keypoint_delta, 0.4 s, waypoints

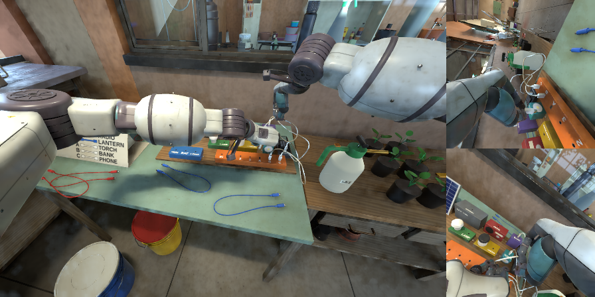R 207 319 546, 1 100 0, 14 0 99, 0, tips 24 46 133, 29 63 135, 9 56 79. L 169 432 538, 14 70 70, -99 6 14, 0, tips 21 -43 154, 26 -64 155, 9 -54 83. Base. Camera 581, 0 66 75, 100 0 0

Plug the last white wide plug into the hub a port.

R500542502499500496500500505t501504498i500497498m500500500 L487541504523499498531494494t501490498i501509497m500499496 B500500500
